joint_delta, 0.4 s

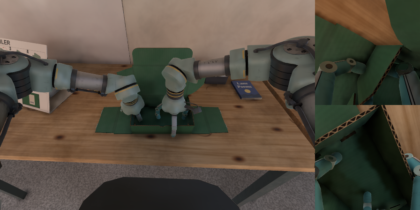R joints 100 14 -115 90 -101 82 106, 505 -46 27, -3 0 -100, -52 85 1, 108, tips 0 -61 147, 52 29 147, -56 32 147. L joints 96 26 -115 101 -133 74 34, 571 117 6, 38 0 -93, 81 -48 33, 1, tips 0 7 131, 11 -5 131, -6 -3 130. Torso joints 285. Base. Head 2 45. Camera 104 3 524, 71 2 -70, 3 -100 0

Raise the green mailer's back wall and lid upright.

R510499504496513514487505t500497500i504503500m500500500 L486495494490490495506499t500495497i489505494m505503496 B500500500 E500500
